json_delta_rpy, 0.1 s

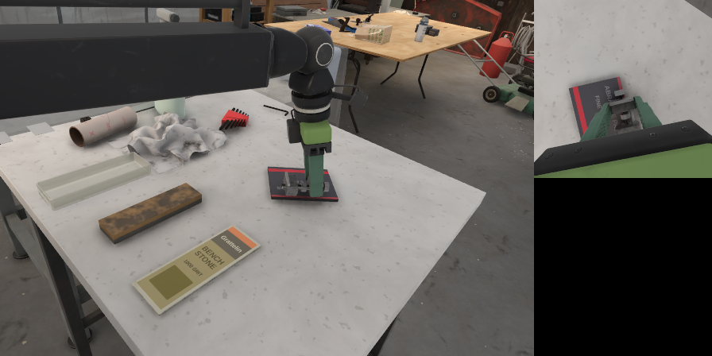R 499 -793 45, 0 -19 -98, -100 -4 0, 47. Camera -84 -641 433, 83 -8 -55, -3 -99 10

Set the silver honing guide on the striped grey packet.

{"arm": {"position": {"x": 11.9, "y": -0.8, "z": -0.4}, "rotation": {"roll": 0.0, "pitch": 0.1, "yaw": 4.0}, "grip": 0.30}}
